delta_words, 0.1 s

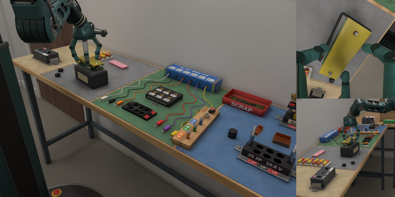R -255 359 970, 1 100 1, -72 1 -70, 79, tips 0 -48 152, 41 24 153, -41 24 153. Base. Camera 1272, 1 49 87, 100 -2 0

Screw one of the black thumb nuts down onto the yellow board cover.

R up 4 open 1t500500500i500500499m501500500 B500500500
